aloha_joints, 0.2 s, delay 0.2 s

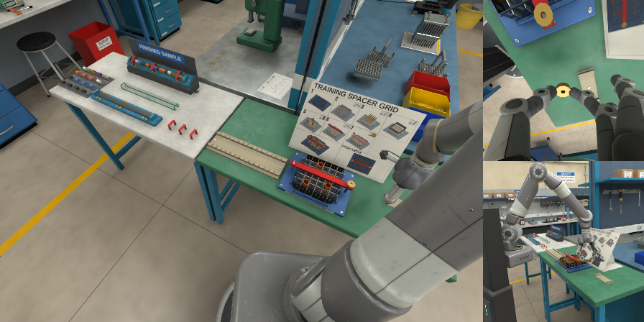R joints 47 25 9 116 -27 47 5, 412 -322 126, -6 -8 -100, 71 -71 1, 22, tips 0 -25 175, 30 95 176, 0 21 177, -30 99 175. Torso joints 817. Base. Camera 12 163 816, 58 5 -81, 9 -100 0
[0.820, 0.428, 0.157, 2.029, -0.463, 0.817, 0.089, 0.15, 0.000, -0.025, 0.175, 0.030, 0.095, 0.176, 0.000, 0.021, 0.177, -0.030, 0.099, 0.175, 0.817, 0.000, 0.000, 0.000]

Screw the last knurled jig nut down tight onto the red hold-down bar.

[0.720, 0.378, 0.295, 2.128, -0.585, 0.752, -0.083, 0.05, 0.000, -0.014, 0.172, 0.030, 0.095, 0.176, 0.000, 0.005, 0.172, -0.030, 0.099, 0.175, 0.816, 0.000, 0.000, 0.000]
